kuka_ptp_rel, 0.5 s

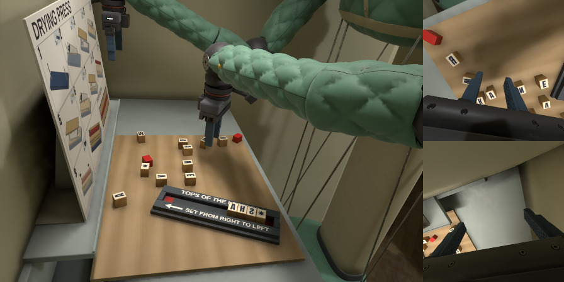R joints 31 -10 -1 85 -9 -116 2, 852 -123 214, 0 0 -100, 0 -100 0, 110. L joints 45 47 -82 116 51 -81 -136, 554 166 84, -1 0 -100, 44 90 0, 41. Torso joints 945. Camera 663 857 487, -13 -85 -51, -99 9 11

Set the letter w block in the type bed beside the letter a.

R: PTP_REL {A1 -0.04, A2 -0.07, A3 -0.11, A4 0.12, A5 -0.09, A6 -0.06, A7 0.08}
L: PTP_REL {A1 0.50, A2 -6.04, A3 -1.05, A4 -2.80, A5 -1.07, A6 -1.61, A7 0.72}
